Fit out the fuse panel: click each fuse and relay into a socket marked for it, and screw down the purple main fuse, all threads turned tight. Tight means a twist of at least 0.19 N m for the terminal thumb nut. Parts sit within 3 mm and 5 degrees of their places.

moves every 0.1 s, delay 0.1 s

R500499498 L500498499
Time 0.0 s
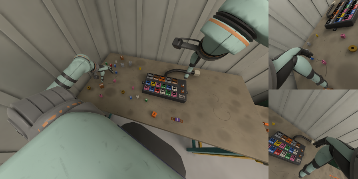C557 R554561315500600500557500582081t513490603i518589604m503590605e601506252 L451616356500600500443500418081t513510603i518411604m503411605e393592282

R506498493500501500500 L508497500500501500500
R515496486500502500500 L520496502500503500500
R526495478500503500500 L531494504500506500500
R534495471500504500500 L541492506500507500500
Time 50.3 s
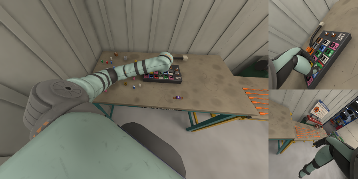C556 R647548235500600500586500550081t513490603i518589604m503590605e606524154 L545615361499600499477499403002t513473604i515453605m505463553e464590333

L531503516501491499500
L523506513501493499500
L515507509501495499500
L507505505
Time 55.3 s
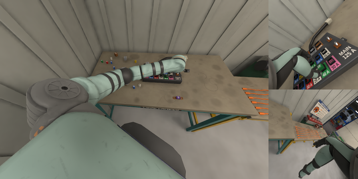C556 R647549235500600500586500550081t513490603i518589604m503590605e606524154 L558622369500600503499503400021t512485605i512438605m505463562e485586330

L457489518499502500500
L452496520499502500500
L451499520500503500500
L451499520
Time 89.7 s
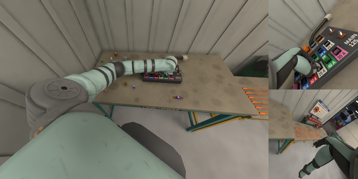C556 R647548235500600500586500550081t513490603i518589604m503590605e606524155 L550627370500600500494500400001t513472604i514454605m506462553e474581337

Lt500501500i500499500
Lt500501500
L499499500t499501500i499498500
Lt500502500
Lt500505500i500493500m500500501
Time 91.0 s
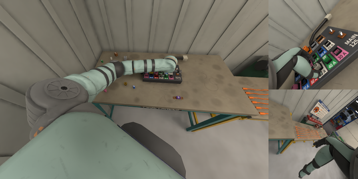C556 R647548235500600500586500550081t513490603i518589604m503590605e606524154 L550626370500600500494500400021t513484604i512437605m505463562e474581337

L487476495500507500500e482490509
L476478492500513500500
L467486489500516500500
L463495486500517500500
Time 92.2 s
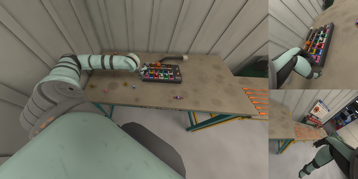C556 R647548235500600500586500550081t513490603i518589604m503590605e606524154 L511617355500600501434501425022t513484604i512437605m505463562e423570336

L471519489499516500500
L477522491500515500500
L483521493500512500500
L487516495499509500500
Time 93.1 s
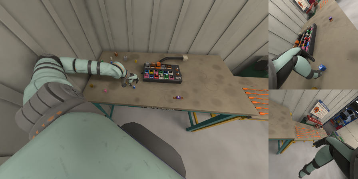C556 R647548236500600500586500550081t513490603i518589604m503590605e606524155 L497629350500600500415500448022t513484604i512437605m505463562e407564327

hold
hold
L500499498
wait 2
L499498500
L499500500t500498500i500503500
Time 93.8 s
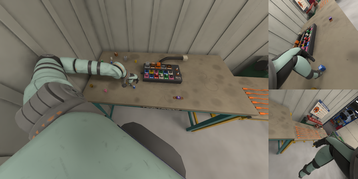C556 R647548236500600500586500550081t513490603i518589604m503590605e606524155 L497629349500600500415500448022t513484604i512437605m505463562e407564327

L499507500500501500500t500495500i500505500
L499514500i500505500
L499514500t500496500i500505500
L499510499t500497500i500505500
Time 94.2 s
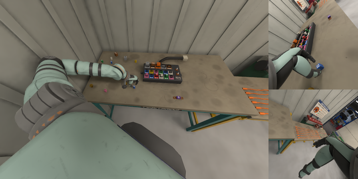C556 R647548236500600500586500550081t513490603i518589604m503590605e606524155 L497634350500600500414500448015t513480604i513441605m505463562e408566327

L499505499t500497500i500505500
Lt499497500i500505500
Lt500496500i501505500
Lt500496500i501505500
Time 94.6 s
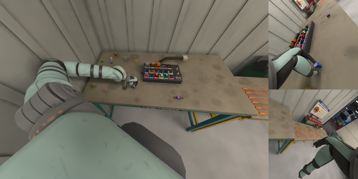C556 R647548236500600500586500550081t513490603i518589604m503590605e606524155 L497636350500600500414500448009t513477604i513447605m505463562e408568326

Lt500496500i501506500
Lt500496500i500505500
Lt500499500i500502500
Lt501495499i501506498
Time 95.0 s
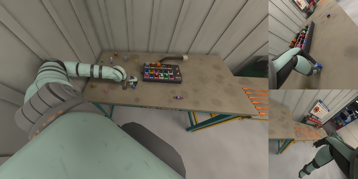C556 R647548236500600500586500550081t513490603i518589604m503590605e606524155 L497636349500600500414500448004t513474605i513451606m505463562e408568326

Lt501490497i502510496m500500497
L499497500t501486495i502513494
L500491500
L500483499t501486496i502514495m500500497
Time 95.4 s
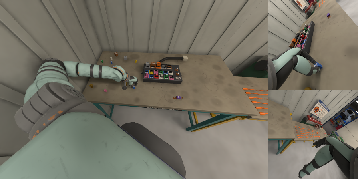C556 R647548236500600500586500550081t513490603i518589604m503590605e606524155 L497635350500600500414500448002t513473604i513453605m505463560e408568326

L499474499500497500500
L500468500500493500500m500500497
L502467501500489500500
L506469503500485500500m500500498
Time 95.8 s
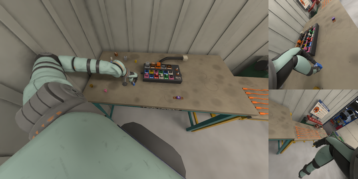C556 R647548236500600500586500550081t513490603i518589604m503590605e606524155 L498624350500600500419500442002t513473604i513453606m505463557e407562327

L514476508500483500500
L521484513500483500500m500500498
L525492515500483500500
L526497517500483500500
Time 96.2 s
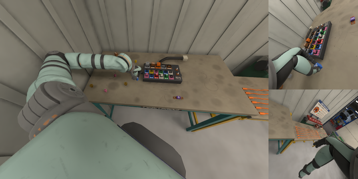C556 R647548236500600500586500550081t513490603i518589604m503590605e606524155 L505615354500600500436500423002t513473605i513453606m505463555e414564332

L527498517500483500500m500499498
L527498516501483500500
L526499515501483500500
L526500515501483500500
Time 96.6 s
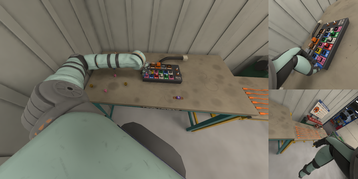C556 R647548235500600500586500550081t513490603i518589604m503590605e606524154 L517615362500600499459499409003t513473605i513453606m505462553e430572338

L526501516501483500500
L525502516500484500500e539504505
L520505513500486500500
L514507509501489500500
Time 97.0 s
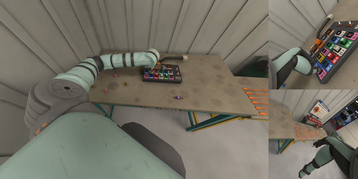C556 R647548235500600500586500550081t513490603i518589604m503590605e606524154 L528616369500600499483499401003t513473605i513453606m505462553e447576341

L506505504501494500500
hold
hold
hold
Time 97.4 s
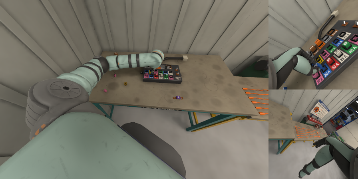C556 R647549235500600500586500550081t513490603i518589604m503590605e606524154 L531618371499600500491500400003t513473605i513453606m505462553e454577341

L499499500
L499503501501499499500
L499508502502498499500
L499510502501498499500
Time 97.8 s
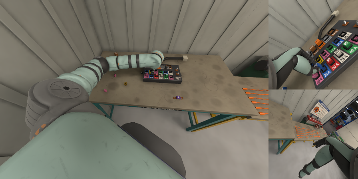C556 R647549235500600500586500550081t513490603i518589604m503590605e606524154 L531620371500600501492501400003t513473605i513453606m505462553e454578341

L499509500
L498507499500499500500
L498505500
L499504500
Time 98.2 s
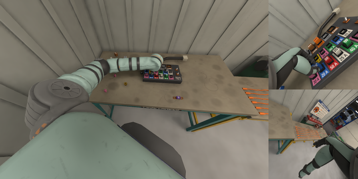C556 R647549235500600500586500550081t513490603i518589604m503590605e606524154 L531624372501600501494501400003t513473605i513453606m505462553e454580340

L499504500
L499504500
hold
hold
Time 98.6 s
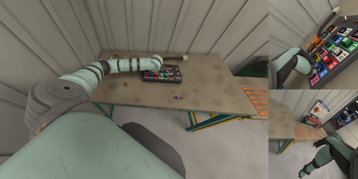C556 R647549236500600500586500550081t513490603i518589604m503590605e606524155 L532625372501600501494501400003t512473604i513453606m505462553e455581340

L498502500t502482494i503516493m500500501
L497503500t504472487i505526486
L497507501t505467483i507531481
L498510500t505466482i507532480
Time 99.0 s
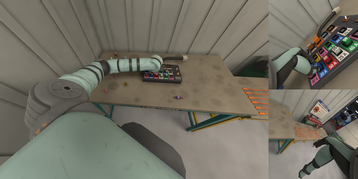C556 R647549236500600500586500550081t513490603i518589604m503590605e606524155 L531626372501600501494501400002t513472604i514454605m505462553e455581340

L498512500t505467483m500500499
L498513501
L498513501
L498511501
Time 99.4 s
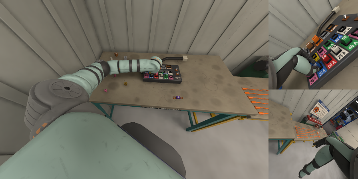C556 R647549236500600500586500550081t513490603i518589604m503590605e606524156 L532627373501600502494502400001t512471604i514454605m505462553e455582340

L498505502
L498499502
L498499501
hold
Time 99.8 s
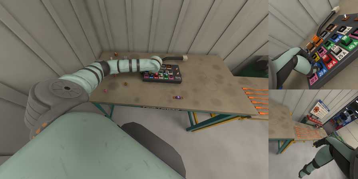C556 R647549236500600500586500550081t513490603i518589604m503590605e606524155 L531627372501600501494501400002t513472604i514454605m505462552e454581339

hold
hold
L498499501t502482493i503517492
Lt500501500i500501500
R498498500 Li500499500
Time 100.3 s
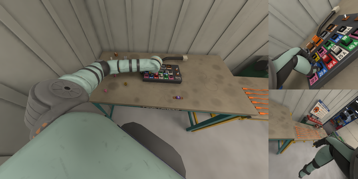C556 R647549236500600500586500550081t513490603i518589604m503590605e606524155 L531627372501600501494501400002t513473604i514454605m505462552e454581339

Lt500501500i499498500
Lt500501500i500498500
Li499497500
Lt500506500i499491500m500501504
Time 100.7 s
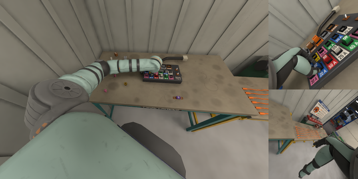C556 R647548235500600500586500550081t513490603i518589604m503590605e606524155 L531627372501600501494501400006t513476605i514452606m505462552e454581339

Lt500512499i499486500m500500504
Lt500509500m500501504
Lt500504500m500502504
Lt500499500m500501506
